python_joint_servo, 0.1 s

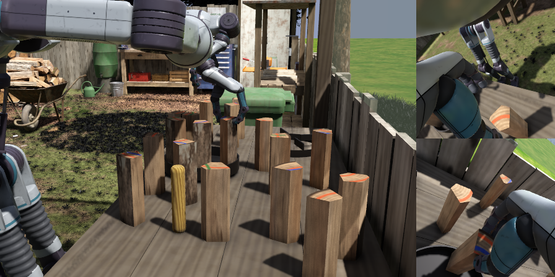R joints 96 17 -99 102 50 -94 110, 663 88 1047, -1 0 -100, 92 -39 0, 39, tips 22 27 153, 30 88 155, 6 86 154. L joints 87 62 -76 76 114 -114 -122, 597 503 1116, 1 0 -100, 79 61 0, 91, tips 22 -2 153, 30 -113 154, 6 -114 154. Torso joints 560. Base. Camera 563 -1286 1344, 2 97 -26, 100 -2 -1
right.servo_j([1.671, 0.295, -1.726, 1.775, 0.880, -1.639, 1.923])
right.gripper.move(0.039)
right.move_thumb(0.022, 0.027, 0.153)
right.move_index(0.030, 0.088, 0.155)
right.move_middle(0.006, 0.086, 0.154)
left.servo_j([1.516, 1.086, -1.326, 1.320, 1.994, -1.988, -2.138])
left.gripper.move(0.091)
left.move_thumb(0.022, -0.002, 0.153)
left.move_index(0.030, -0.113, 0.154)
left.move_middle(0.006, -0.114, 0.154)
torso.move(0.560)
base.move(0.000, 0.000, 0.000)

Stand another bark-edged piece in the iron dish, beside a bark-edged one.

right.servo_j([1.676, 0.293, -1.724, 1.773, 0.888, -1.645, 1.911])
right.gripper.move(0.025)
right.move_thumb(0.024, 0.061, 0.143)
right.move_index(0.029, 0.064, 0.148)
right.move_middle(0.007, 0.075, 0.150)
left.servo_j([1.516, 1.087, -1.326, 1.321, 1.994, -1.987, -2.137])
